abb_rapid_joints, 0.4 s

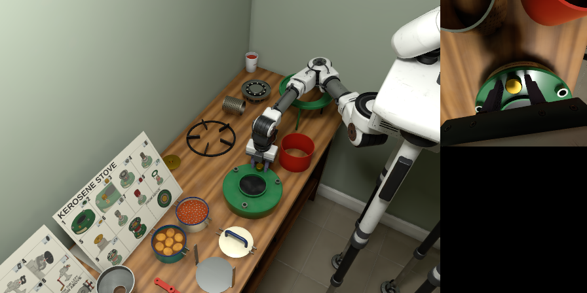R joints 49 87 -99 135 81 -85 167, 558 109 869, 0 0 -100, -99 -16 0, 42. Torso joints 668. Base. Camera 179 1006 2042, 36 -57 -74, -85 -53 -1
MoveAbsJ [48.8,87.2,-99.1,135.1,81.4,-85.4,167.4], vmax, fine, tool0;
g_MoveTo 41.9;
Set_torso [667.9];
Set_base [0.0,0.0,0.0];

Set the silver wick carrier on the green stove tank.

MoveAbsJ [52.1,91.0,-90.7,132.8,90.0,-88.6,159.7], vmax, fine, tool0;
g_MoveTo 82.0;
Set_torso [669.7];
